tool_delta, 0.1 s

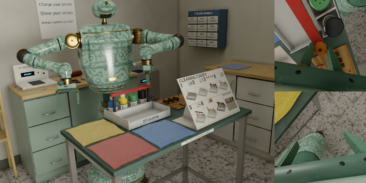R -455 496 1548, 2 99 -16, -100 0 -9, 110. L 50 417 1667, 2 100 0, 5 0 100, 31. Base. Camera 610, -1 27 96, 100 5 0

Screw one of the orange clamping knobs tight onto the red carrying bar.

R500500500 L500500500500500499514 B500500500
